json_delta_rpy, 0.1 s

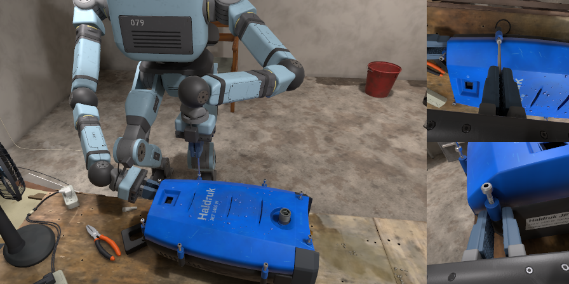R 708 126 101, 6 96 -27, 100 -6 0, 15. L 681 246 245, 0 0 -100, 12 99 0, 3. Camera 1342 374 742, -81 -10 -57, -12 99 -1

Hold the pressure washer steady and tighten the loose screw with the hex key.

{"right": {"grip": 0.00}, "left": {"position": {"x": -1.0, "y": -2.0, "z": 0.0}, "rotation": {"roll": -0.1, "pitch": 0.0, "yaw": -11.1}, "grip": 0.00}}
